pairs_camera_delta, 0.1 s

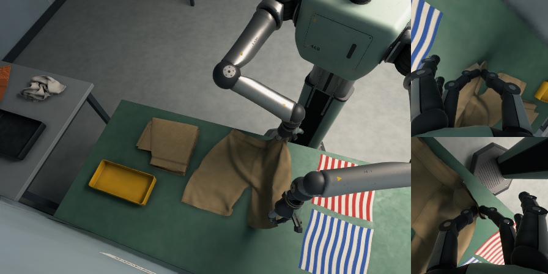R 375 -4 1265, 15 30 94, 87 -49 2, 0, tips 0 -11 146, 23 78 145, 0 6 148, -23 77 145. L 275 320 1022, -15 67 73, -98 -4 -17, 0, tips 0 10 145, 23 -78 145, 0 -5 146, -23 -78 145. Base. Camera 1280, -10 -47 -88

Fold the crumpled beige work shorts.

R: position x=-19 y=-10 z=-2 rotation rx=+2.8 ry=+2.5 rz=+5.8 thumb thumb_x=+0 thumb_y=+30 thumb_z=-18 index index_x=+0 index_y=+0 index_z=+0 middle middle_x=+0 middle_y=-42 middle_z=-32 ring ring_x=+0 ring_y=+0 ring_z=+0 | L: position x=-32 y=-17 z=-4 rotation rx=-2.5 ry=+0.1 rz=+2.5 thumb thumb_x=+0 thumb_y=-27 thumb_z=-16 index index_x=+0 index_y=+0 index_z=+0 middle middle_x=+0 middle_y=+39 middle_z=-29 ring ring_x=+0 ring_y=+0 ring_z=+0 | base forward=+0 left=+0 turn_left=+0.0
